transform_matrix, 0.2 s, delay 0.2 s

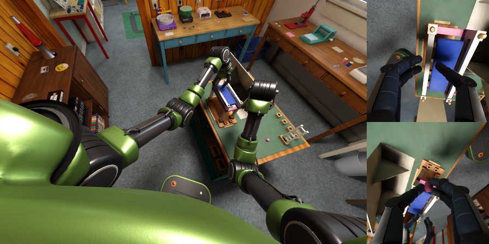R 597 -185 272, 16 2 -99, -89 44 -14, 9, tips 0 -14 145, 12 12 147, -12 12 146. L 731 -26 233, -5 2 -100, 58 -81 -4, 26, tips 0 24 145, 12 -20 146, -12 -19 146. Base. Camera 97 19 835, 47 15 -87, 30 -96 0
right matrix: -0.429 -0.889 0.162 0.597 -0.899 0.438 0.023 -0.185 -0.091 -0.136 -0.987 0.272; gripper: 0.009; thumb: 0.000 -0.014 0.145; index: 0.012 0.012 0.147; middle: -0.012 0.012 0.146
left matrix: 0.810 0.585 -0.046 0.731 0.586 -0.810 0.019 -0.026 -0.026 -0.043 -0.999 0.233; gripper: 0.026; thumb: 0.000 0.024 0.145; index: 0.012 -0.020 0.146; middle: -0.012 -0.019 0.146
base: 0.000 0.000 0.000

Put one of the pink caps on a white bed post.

right matrix: -0.434 -0.901 0.006 0.667 -0.901 0.434 0.000 -0.175 -0.003 -0.005 -1.000 0.271; gripper: 0.000; thumb: 0.000 -0.005 0.142; index: 0.012 0.006 0.144; middle: -0.012 0.003 0.143
left matrix: 0.798 0.602 0.044 0.696 0.602 -0.799 0.012 0.009 0.043 0.017 -0.999 0.236; gripper: 0.033; thumb: 0.000 0.026 0.146; index: 0.012 -0.024 0.146; middle: -0.012 -0.025 0.146
